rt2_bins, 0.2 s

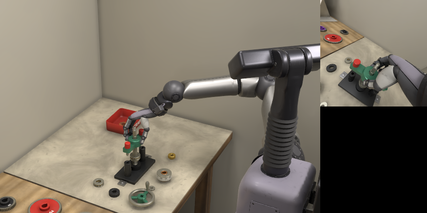R 540 -180 972, -1 39 -92, 100 1 0, 37, tips 12 15 104, 18 64 105, 3 65 105, -10 57 102. Base. Camera -151 1012 1848, 40 -78 -48, -89 -46 1

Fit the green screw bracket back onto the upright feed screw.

0 128 128 120 128 128 128 185 128 128 128 128 128 128 128 128 128 128 128 128 128 128 128
